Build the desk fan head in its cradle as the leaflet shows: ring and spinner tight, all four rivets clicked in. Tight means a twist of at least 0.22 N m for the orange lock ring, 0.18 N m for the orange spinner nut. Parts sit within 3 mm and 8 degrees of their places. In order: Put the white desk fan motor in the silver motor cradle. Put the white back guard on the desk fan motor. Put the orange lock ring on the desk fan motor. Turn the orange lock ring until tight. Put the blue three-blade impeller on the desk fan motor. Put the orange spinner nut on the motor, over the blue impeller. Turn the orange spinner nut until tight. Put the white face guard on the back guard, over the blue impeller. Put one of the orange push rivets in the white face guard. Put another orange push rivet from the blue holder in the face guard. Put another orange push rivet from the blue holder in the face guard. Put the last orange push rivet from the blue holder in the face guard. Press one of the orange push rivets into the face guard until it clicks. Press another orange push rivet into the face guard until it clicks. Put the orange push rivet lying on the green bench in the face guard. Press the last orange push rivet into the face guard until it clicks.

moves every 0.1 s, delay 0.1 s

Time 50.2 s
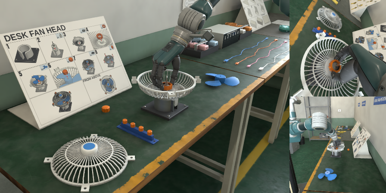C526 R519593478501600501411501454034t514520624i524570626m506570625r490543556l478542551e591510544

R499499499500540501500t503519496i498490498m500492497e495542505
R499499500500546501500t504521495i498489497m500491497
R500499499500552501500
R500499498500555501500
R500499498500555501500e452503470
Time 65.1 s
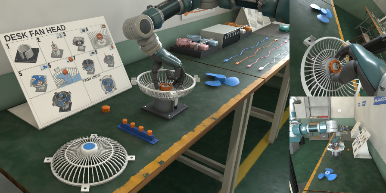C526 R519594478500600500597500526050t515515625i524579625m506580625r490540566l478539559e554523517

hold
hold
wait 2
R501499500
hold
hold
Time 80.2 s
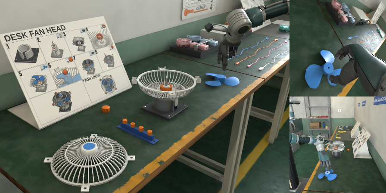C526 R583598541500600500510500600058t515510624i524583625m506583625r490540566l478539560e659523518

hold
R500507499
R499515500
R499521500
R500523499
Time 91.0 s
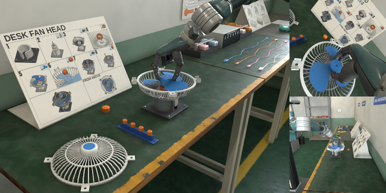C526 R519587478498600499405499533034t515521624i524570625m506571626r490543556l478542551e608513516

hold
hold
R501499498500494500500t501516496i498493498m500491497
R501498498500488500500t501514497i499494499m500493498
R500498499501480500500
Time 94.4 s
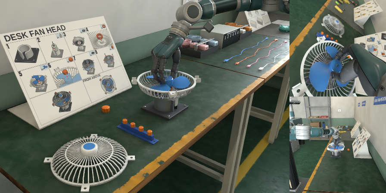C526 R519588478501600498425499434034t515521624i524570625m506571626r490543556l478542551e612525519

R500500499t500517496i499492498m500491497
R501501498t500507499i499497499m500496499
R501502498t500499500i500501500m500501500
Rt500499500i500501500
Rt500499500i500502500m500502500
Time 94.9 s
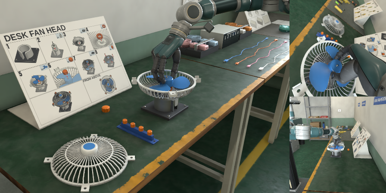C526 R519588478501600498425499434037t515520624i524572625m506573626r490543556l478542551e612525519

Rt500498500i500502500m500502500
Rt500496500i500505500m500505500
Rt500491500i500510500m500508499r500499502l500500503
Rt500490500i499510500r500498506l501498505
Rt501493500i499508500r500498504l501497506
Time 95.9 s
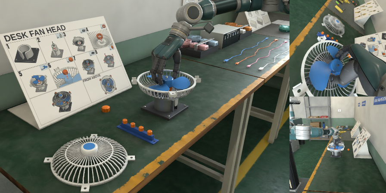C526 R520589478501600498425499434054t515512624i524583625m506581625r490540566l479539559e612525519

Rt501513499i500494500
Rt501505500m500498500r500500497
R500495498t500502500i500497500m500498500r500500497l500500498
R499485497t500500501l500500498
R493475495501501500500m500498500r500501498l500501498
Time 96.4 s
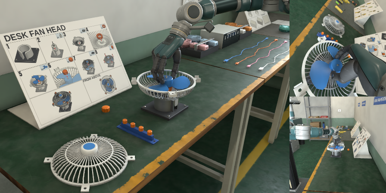C526 R520586478501600498425499434039t515521624i524577625m506575624r490540561l479540555e613524519

R481469492502503501500t500495500m500502501r500500505l500500504
R468474491502508501500t500491500i500505500m500507501r499501504l500499505e474481489
R460488492501512500500r499501504e469485486
R474498496501509500500r500500502
hold
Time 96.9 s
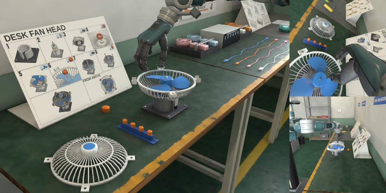C526 R505577475501600500417501445053t515513624i524581625m506581625r490541565l478539559e601517514

R502499500
hold
hold
hold
R493506498500499500500t500506500i500495500m500495500
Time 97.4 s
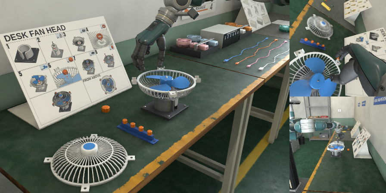C526 R505577475500600500416500445053t515513624i524581625m506581625r490540566l479539559e601517514

R485513497500497500500
R477520495500495500500t500505500i500495500m500495500
R471524494500494500500i500499500m500499500
R468526494500493500500t500508499i500496500m500496499r500500499l500500499
R468527494500493500500t500501500i500499500m500499500r499500500l501500500
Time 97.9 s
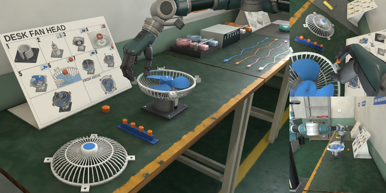C526 R492587473501600500422500438040t515520624i524575625m506575625r490540566l478539559e588527508

R468527495501494501500t500508498i500495499m500495499r500500499l500500499
R467529495501494501500t496501500i500501500m500500501r500500501l500500501
R464540496501493501500t493510500i500501500
R461551496500492501500t487519502i500502501
R493505502500500499500t477523503i500509501m500510500e502500502 B500500500
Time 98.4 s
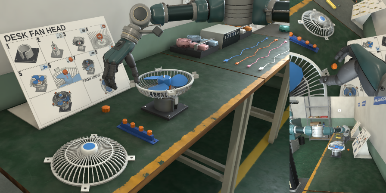C526 R477592472505600502429505430070t547489619i524574625m506574626r490540566l478539560e567536487

R505500502t466532505i500509500
Rt469535502
R499507502t474529498
Rt473530497
R496508503t473531496
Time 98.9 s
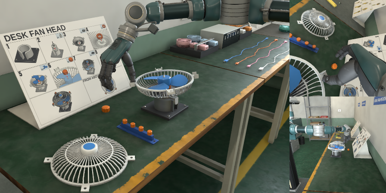C526 R480590472507600502427507432067t531501623i524583625m506583626r490540566l478539560e572533493

R496507503499498504500t473532496
R496507503t473533495
R496506502t474533495
Rt474534494
R495506502t474535494
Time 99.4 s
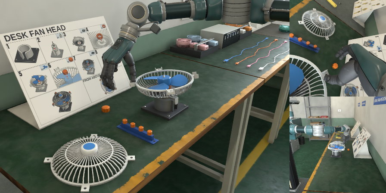C526 R481590472507600502426507433064t529504623i524583625m506583626r490540566l478539560e573532494

R495505502
R495505502t476535494
R495505502
R496504502t476535493
R493506502t476535493
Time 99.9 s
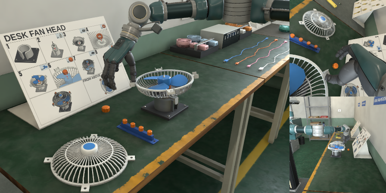C526 R482590472507600502427506432062t526507624i524583625m506583626r490540566l478539560e574532496

R485512501
R477519500t476534494
R467527499t475536494
R463535499t472540495
R467537500t467546496
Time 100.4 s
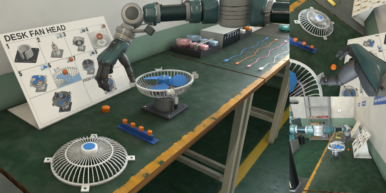C526 R475592472509600503426509434080t545488619i524583625m506583626r490540566l478539560e564536482

R494504501500500499500t461546501i500507500m500507500 B500500500
Rt452553502
Rt484516497
R504498502t505480503
Rt510473504
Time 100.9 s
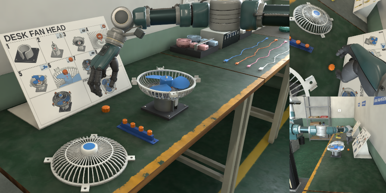C526 R473594473512599503426511434052t506523623i524590625m506590625r490540566l478539560e564535483

Rt509480501
hold
Rt502496500
R500500499500501501500
R500502499500505501500
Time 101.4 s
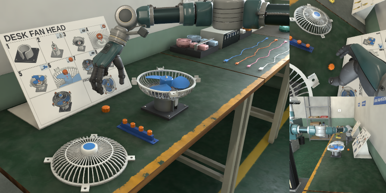C526 R473594473510599503425509435072t515503625i524590625m506590625r490540566l478539560e566535485

R499506499500510502500
R497509499500516503500
R495511499500520504500e508498511
R494511500500521504500e507494508
R495512499500522504500
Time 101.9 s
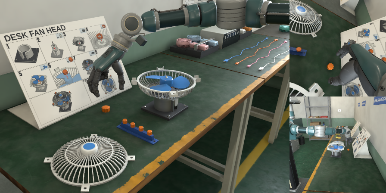C526 R471598473505600500409505459072t515503625i524590625m506590625r490540566l478539560e570534490

R495515499500521504500
R495517499500518504500
R497520499500512503500
R499523498500506502500
R500521498
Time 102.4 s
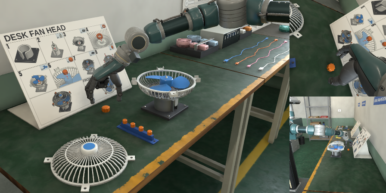C526 R468609473500600500401499486072t515503625i524590625m506590625r490540566l478539560e570535490

R501516499
R501509499
hold
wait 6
Rt500502500i500496500m500497500
Rt500504500i500494500m500495500
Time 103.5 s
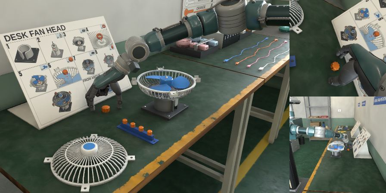C526 R468613473499600500401499486069t515504625i524588625m506589626r490540566l478539560e570538490

Rt500504500i500494500m500495500
Rt500504500i500494500m500495500
Rt500504500i500495500m500495500
Rt500504500i500495500m500495500
Rt500504500i500495500m500495500
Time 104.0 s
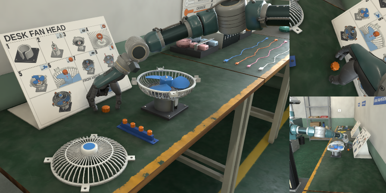C526 R468613473499600500401499486054t515510625i524579625m506580626r490540566l478539560e570538490

Rt500504500i500495500m500495500
Rt500504500i500495500m500495500
Rt500504500i500495500m500495500
Rt500504500i500495500m500494500
Rt500505500i500496500m500494500
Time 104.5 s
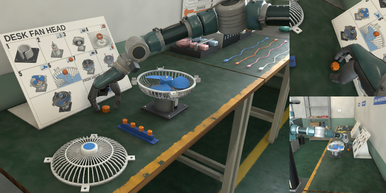C526 R468613473499600500401499486041t515515625i524572625m506573626r490540566l478539560e570538490

Rt500505500i500496500m500494500
Rt500505500i500496500m500494500
Rt500505500i500496500m500494500
Rt500505500i500496500m500494500
Rt500506500i500496500m500494500
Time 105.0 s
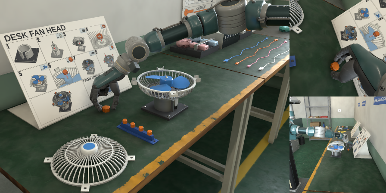C526 R468613473499600500401499486026t515523625i524565625m506563626r490540566l478539560e570538490

Rt500506500i500495500m500494500
Rt500501499i500495500m500499499
R501500499t500500499i500495500
Rt500509498i500499499m500495498r500500499
Rt501518496i499497498m500491497r500500497l501501498
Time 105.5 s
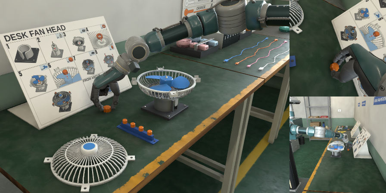C526 R468613473499600500401499486021t515524624i524560626m506561625r490540566l478539560e570538490

R501499499t501519496i499496498
Ri499494498m499491496r500500497l501500497
Ri499493498m499490496r500500497l501500497
Rr500500497
Rr500500497l500500498
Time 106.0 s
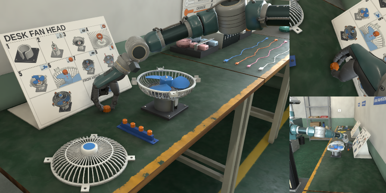C526 R468613473499600500401499486019t516527624i524561625m506561626r490540561l479540555e570538490

Rt501517496m499489496r500500497l500500498
Rt501518495i498493498l500500498
Rr500501498l500501498
Rt501519495i498492498r500501498l500501498
Ri499492497m500489495
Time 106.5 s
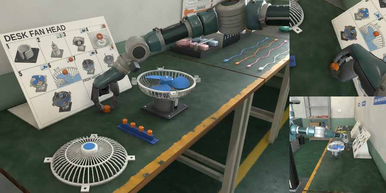C526 R468613473499600500401499486019t516527625i523561625m505560626r490541557l479541552e570538490

R501497499i499491497r499501499l500501499
R501485499t501520494l500501499e499489501
R502470499r500501499
R503455499500499500500t501522494i498491497m500488495r500502499
R506447499500496499500
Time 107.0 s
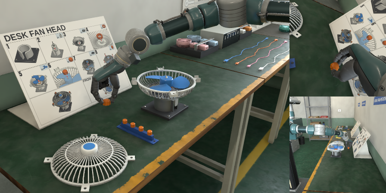C526 R469602473499600500401499485019t516527625i524561625m506560626r490542556l478542551e571530492

R510443500500493499500e511473511
R516445500500488500500e515475514
R528452502500480500500
R540463503500472499500
R548477505500465499500
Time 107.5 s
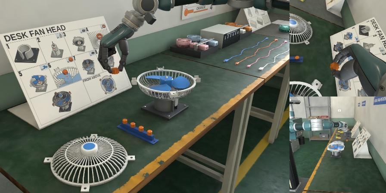C526 R484574475500600500413500451019t516527625i524561625m506560626r490543556l478542551e582520502

R553489505500461499500
R555495505500460499500e524514518
R555498504500460499500e521510514
R554504504500460499500e518512511
R549511504500464499500e516514509
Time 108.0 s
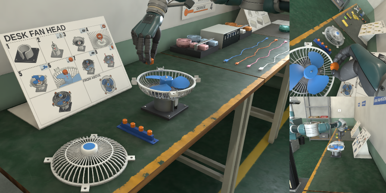C526 R510572477499600501462500408019t516527625i524561625m506560626r490543556l478542551e596526512

R534518502499475499500
R518521500500486498500
R507515499
R502505498500499499500
hold
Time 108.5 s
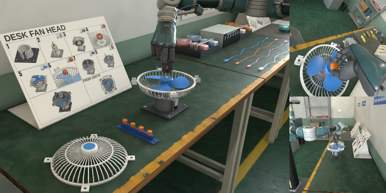C526 R520579478500600500486500401019t516527625i524561625m506560626r490543556l478542551e599531514

hold
R498505497
R496509496
R497507496
hold
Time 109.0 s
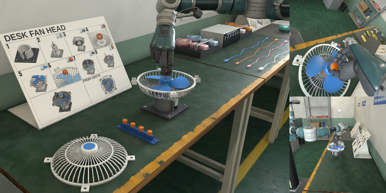C526 R519581477501600500486500401019t516527625i524561625m506560626r490543556l478542551e598532513

hold
Rt500521493
R500500499
R500502499
R500504499
R500505499
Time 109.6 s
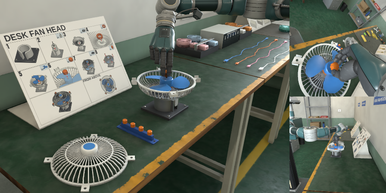C526 R519582477500600500486500401019t515527624i524561625m506561626r490543556l478542551e598533513

R500504499
R500499499
hold
R500500498
hold
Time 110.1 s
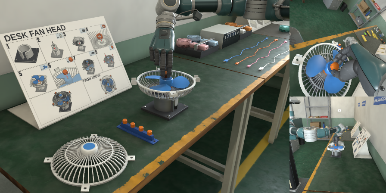C526 R518583477500600500486500401019t515527624i524561625m506560626r490543556l478542551e598533513

hold
hold
R500500499501521500500
R500500499501542500500
R502500499500548500500e536486515
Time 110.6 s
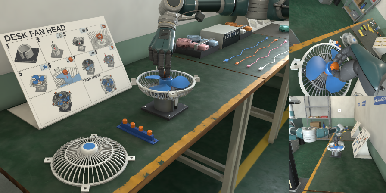C526 R519583477501600501449501414018t514527624i524561625m506560626r490543556l478542551e605532516

R501499498500546501500e528476510
R500499498500542501500t503521494
R500499497500538501500e512475502
R500499497500536500500
R500500497500535500500e501489499
